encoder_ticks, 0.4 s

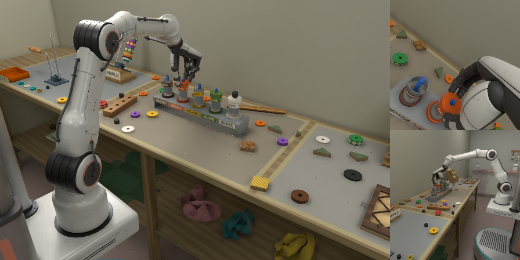R joints -21 22 80 -24 48 5, 732 250 965, 0 0 -100, 99 16 0, 45, tips 21 32 176, 34 98 178, 8 97 177, -14 61 80, -31 59 72. Torso joints 375. Base. Camera -250 -747 1518, 63 59 -50, 69 -73 1
1809,2304,2960,1778,2595,2109,45,21,32,176,34,98,178,8,97,177,-14,61,80,-31,59,72,375,0,0,2048

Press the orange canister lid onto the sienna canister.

1808,2304,2969,1778,2584,2117,30,23,51,172,32,89,176,8,89,175,-14,62,80,-30,59,73,375,0,0,2048
